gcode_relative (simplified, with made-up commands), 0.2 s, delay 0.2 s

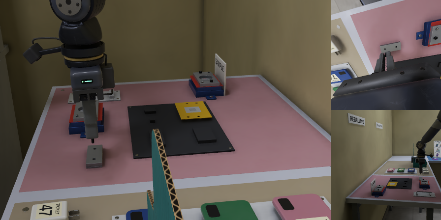R 361 -210 67, 1 1 -100, 22 98 1, 7. Camera 204 -869 368, 38 85 -37, 91 -42 -2

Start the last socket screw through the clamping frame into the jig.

G91 G1 X5.1 Y26.5 Z0.8 A-0.3 B0.0 C23.0 S0.0
